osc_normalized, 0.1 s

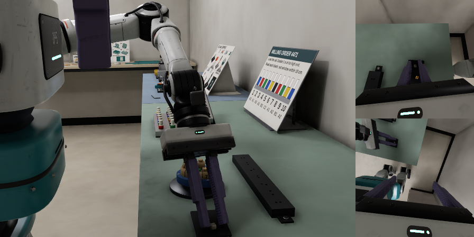R 231 -286 323, 0 0 -100, 0 -100 0, 128. L 400 -110 24, 7 -57 -82, -99 -12 0, 22. Base. Camera 246 -646 336, 17 96 -23, 98 -18 -2

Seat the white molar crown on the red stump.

[0.000, 0.000, 0.000, 0.000, 0.000, 0.000, -1.00, 0.000, 0.000, 0.000, 0.000, 0.000, 0.000, 1.00, 0.000, 0.000, 0.000]
